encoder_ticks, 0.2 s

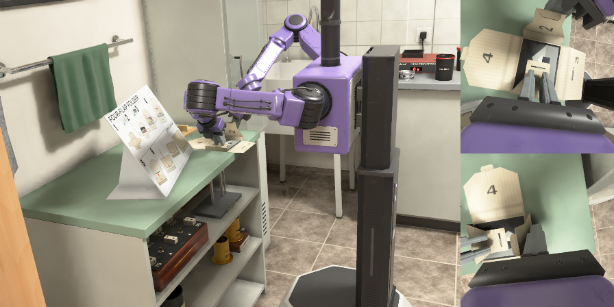R joints 131 33 44 126 62 63 77, 474 -132 30, 42 -3 -91, -6 -100 0, 0. L joints 106 33 63 103 113 46 -55, 476 -14 30, -2 -59 -81, -100 4 -1, 15. Torso joints 651. Base. Camera -295 1541 626, 40 -85 -35, -91 -40 -8
3540,2425,2548,3476,2757,2765,2920,0,3259,2426,2768,3222,3330,2572,1426,15,651,0,0,2048

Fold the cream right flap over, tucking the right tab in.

3534,2410,2561,3465,2766,2769,2921,0,3253,2422,2765,3217,3328,2569,1425,15,651,0,0,2048
